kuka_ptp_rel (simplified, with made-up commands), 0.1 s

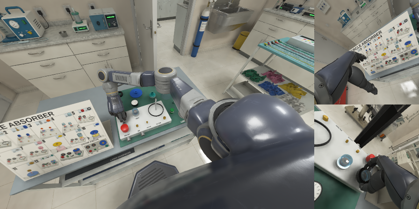R joints 2 78 -88 41 111 -103 -135, 479 -13 85, 1 12 -99, -99 11 0, 50, tips 15 14 124, 24 79 126, 6 79 125, -10 43 56, -22 42 51. L joints -91 -67 146 124 83 -114 16, 319 371 309, 0 0 -100, -100 0 0, 96, tips 15 12 123, 21 -106 124, 4 -106 125, -13 -107 122, -28 -104 102. Torso joints 558. Base. Head -30 54. Camera 97 -35 630, 51 -30 -81, -50 -86 0

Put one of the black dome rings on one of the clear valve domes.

R: PTP_REL {A1 -0.15, A2 -0.14, A3 -0.06, A4 -0.27, A5 -0.07, A6 0.11, A7 -0.18}
R: GRIP(35.4)
L: PTP_REL {A1 -0.05, A2 -0.16, A3 0.09, A4 -0.07, A5 0.11, A6 -0.04, A7 0.09}
